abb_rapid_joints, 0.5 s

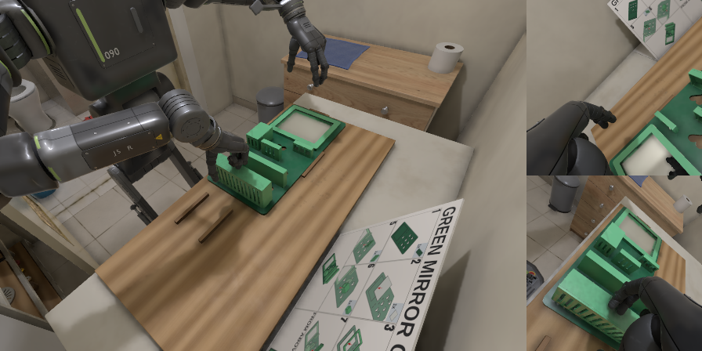R joints 78 34 -92 105 87 -58 -19, 384 -32 971, 0 -16 -99, 2 99 -16, 54, tips 15 12 124, 24 81 125, 6 81 125, -10 40 66, -21 39 59. L joints 29 71 -21 129 62 -77 33, 397 302 1077, 0 0 -100, -98 21 0, 95, tips 15 8 124, 24 -102 125, 6 -102 125, -10 -41 66, -22 -39 60. Torso joints 392. Base. Camera 748 -315 1440, -44 51 -74, 79 60 -6
T_ROB_R: MoveAbsJ [77.9,33.5,-91.6,105.3,87.1,-58.0,-19.3], vmax, fine, tool0;
T_ROB_R: g_MoveTo 53.9;
T_ROB_R: Set_thumb [15.4,11.9,124.4];
T_ROB_R: Set_index [24.0,80.8,124.8];
T_ROB_R: Set_middle [6.1,80.7,124.9];
T_ROB_R: Set_ring [-10.1,40.1,65.7];
T_ROB_R: Set_little [-21.1,38.8,59.1];
T_ROB_L: MoveAbsJ [29.4,71.2,-21.1,129.0,62.5,-76.6,33.3], vmax, fine, tool0;
T_ROB_L: g_MoveTo 94.7;
T_ROB_L: Set_thumb [15.1,8.1,124.3];
T_ROB_L: Set_index [23.7,-101.7,125.4];
T_ROB_L: Set_middle [6.3,-101.6,125.2];
T_ROB_L: Set_ring [-10.2,-40.6,66.2];
T_ROB_L: Set_little [-21.6,-39.3,59.7];
Set_torso [391.7];
Set_base [0.0,0.0,0.0];

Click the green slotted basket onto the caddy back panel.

T_ROB_R: MoveAbsJ [76.3,33.2,-92.3,104.1,85.9,-57.0,-20.2], vmax, fine, tool0;
T_ROB_R: g_MoveTo 54.6;
T_ROB_R: Set_thumb [15.6,11.2,124.3];
T_ROB_R: Set_index [24.0,81.5,125.0];
T_ROB_R: Set_middle [6.1,82.3,125.5];
T_ROB_R: Set_ring [-10.2,39.8,65.5];
T_ROB_R: Set_little [-21.0,38.8,58.6];
T_ROB_L: MoveAbsJ [29.6,71.0,-21.2,128.9,62.4,-76.7,33.2], vmax, fine, tool0;
T_ROB_L: g_MoveTo 94.9;
T_ROB_L: Set_thumb [15.2,8.6,124.3];
T_ROB_L: Set_index [23.6,-101.8,125.4];
T_ROB_L: Set_middle [6.3,-101.8,125.1];
T_ROB_L: Set_ring [-10.3,-40.7,65.4];
T_ROB_L: Set_little [-20.7,-39.3,59.1];
